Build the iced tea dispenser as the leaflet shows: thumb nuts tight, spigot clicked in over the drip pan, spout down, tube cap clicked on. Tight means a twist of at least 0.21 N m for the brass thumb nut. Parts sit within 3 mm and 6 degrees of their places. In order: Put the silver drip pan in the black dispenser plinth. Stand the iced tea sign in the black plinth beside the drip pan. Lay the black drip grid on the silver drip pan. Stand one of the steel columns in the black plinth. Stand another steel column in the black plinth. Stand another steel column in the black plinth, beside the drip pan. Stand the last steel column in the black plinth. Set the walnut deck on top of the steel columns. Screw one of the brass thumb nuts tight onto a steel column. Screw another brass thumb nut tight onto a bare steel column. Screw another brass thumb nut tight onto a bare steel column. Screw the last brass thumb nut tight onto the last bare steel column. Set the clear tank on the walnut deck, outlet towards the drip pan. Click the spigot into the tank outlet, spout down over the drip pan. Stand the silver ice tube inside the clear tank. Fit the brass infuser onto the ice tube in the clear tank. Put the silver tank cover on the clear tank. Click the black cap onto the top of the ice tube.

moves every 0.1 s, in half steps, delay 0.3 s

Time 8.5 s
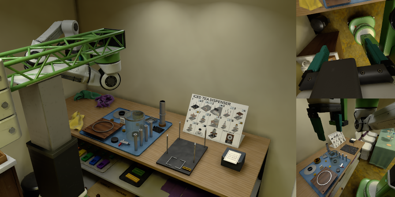C525 R387626627500600500585500448094e358597555

hold
hold
hold
hold
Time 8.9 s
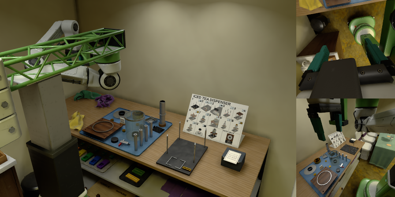C525 R387626627500600500585500448094e354606562

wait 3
R505518511e502494500
R511540526500502500500e504484498
R517564540500504500500e507474505
R520580551500504500500e499492528
R521590557500504500500e488518549
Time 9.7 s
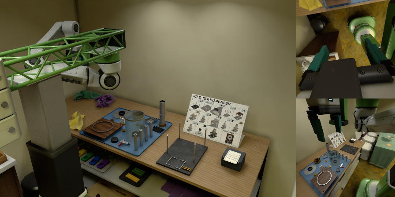C525 R387628628500600500585500448094e354605562

R523594561502506500500e484536563
R523594561e486542567
R523592559500504500500e488546569
R523592559500506500500e492546569
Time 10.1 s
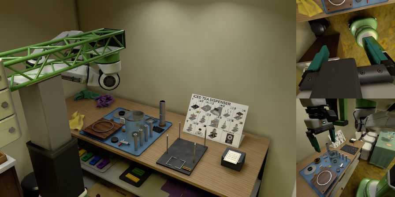C525 R392648641499600499583500445094e353606571

R525592559e495550570
R527592560502504500500e501552573
R531590560502506500493e505552573
R537588559e509548572
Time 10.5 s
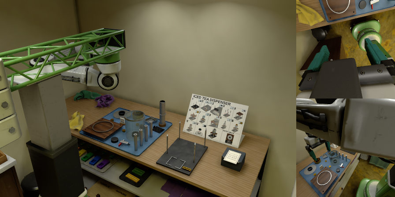C525 R396665652499600499582500442094e351613582

R545584558502504500500e517548579
R555578557500506500500
R566570556500506500500
R574566553500506498500e536538587
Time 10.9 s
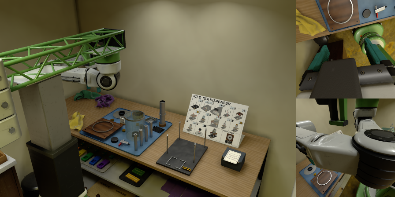C525 R403684664499600500580500440088e352623597

R581556550502506498500
R587548547502506500500
R595542544
R602536541500504500500
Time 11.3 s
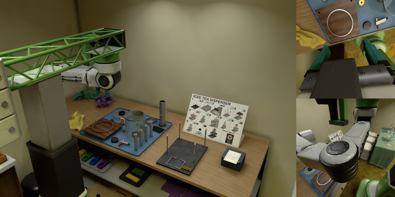C525 R417699676500600499577499436087e358633616

R604528537502506500500e567518581
R605522533502506500500e573514577
R605520533500504500500e576514572
R607520533500504500500e582516568
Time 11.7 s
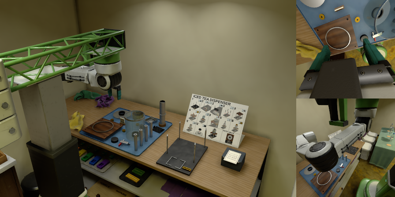C525 R437707685500600499575500434087e369640634

R607520533502506498500e587516563
R607520533502506498500e592516558
R607520533
R605526533500504500500
